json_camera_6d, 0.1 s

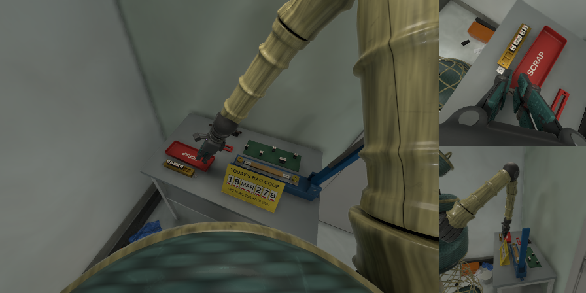R -76 43 772, -42 54 73, 16 -74 65, 14. Base. Head -2 49. Camera 730, 0 -65 -76
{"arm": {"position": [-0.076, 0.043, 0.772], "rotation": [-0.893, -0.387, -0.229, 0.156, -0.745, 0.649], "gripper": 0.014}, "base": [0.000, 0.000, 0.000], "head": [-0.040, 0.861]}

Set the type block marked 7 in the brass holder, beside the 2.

{"arm": {"position": [-0.127, 0.054, 0.780], "rotation": [-0.867, -0.473, -0.158, 0.283, -0.728, 0.624], "gripper": 0.010}, "base": [0.000, 0.000, 0.000], "head": [-0.038, 0.860]}
